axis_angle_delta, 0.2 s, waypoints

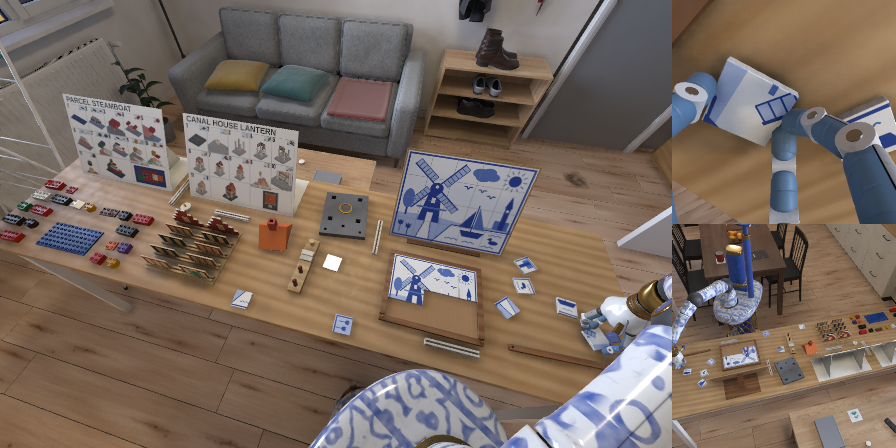R 638 -143 23, 0 -1 -100, 59 81 -1, 33, tips 0 -59 149, 6 4 146, -6 4 146. Base. Head 45 54. Camera -7 203 789, 42 42 -81, 71 -71 0

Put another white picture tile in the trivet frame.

position: -2.1 2.9 2.4; rotation: -0.37 0.50 -0.78 0.6; gripper: 1.9; thumb: 0.0 0.5 0.1; index: -0.4 -0.2 -0.3; middle: 0.5 -0.2 -0.2
base: 0.0 0.0 0.0
head: -0.2 0.0
